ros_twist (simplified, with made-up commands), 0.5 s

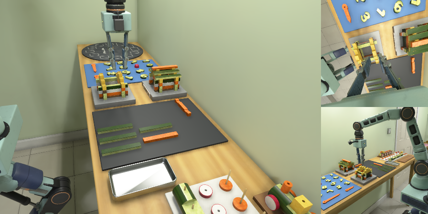R 477 160 152, 0 -4 -100, 100 2 0, 29. Base. Camera 342 -629 448, 32 79 -53, 94 -35 5

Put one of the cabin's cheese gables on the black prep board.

twist: {linear: {x: 0.003, y: 0.012, z: -0.017}, angular: {x: 0.05, y: 0.00, z: 0.00}}
gripper: {position: 0.029}
cmd_vel: {linear: {x: 0.000, y: 0.000}, angular: {z: 0.000}}
